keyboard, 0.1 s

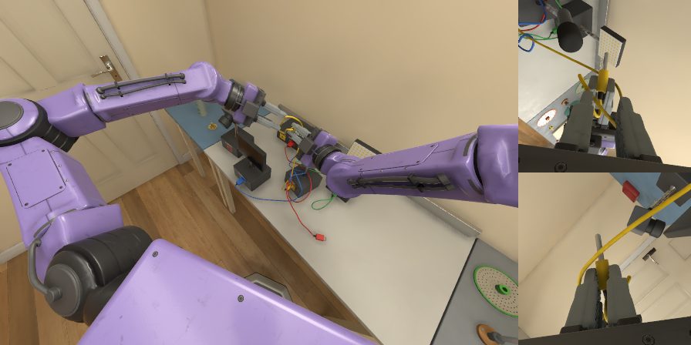R 106 354 408, -43 14 89, -46 82 -35, 12. L 57 323 414, 87 49 -3, 47 -82 34, 27. Base. Camera 709, 0 81 58, 100 0 0

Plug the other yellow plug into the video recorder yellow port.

R> x12 L> d1
